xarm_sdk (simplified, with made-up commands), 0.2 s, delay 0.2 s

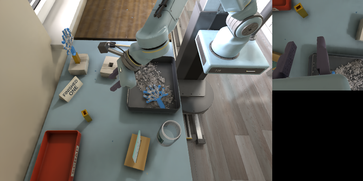R 399 -580 191, 13 -67 -73, -98 -20 1, 40. Base. Camera 702 -495 614, -51 0 -86, -2 100 1
arm.set_servo_cartesian([398.9, -579.7, 191.3, 179.3, -42.7, -77.7])
arm.set_gripper_position(477)
base.move(0.0, 0.0, 0.0)

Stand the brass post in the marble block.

arm.set_servo_cartesian([398.8, -579.9, 191.8, 179.3, -42.7, -77.8])
base.move(67.1, 0.0, 0.0)
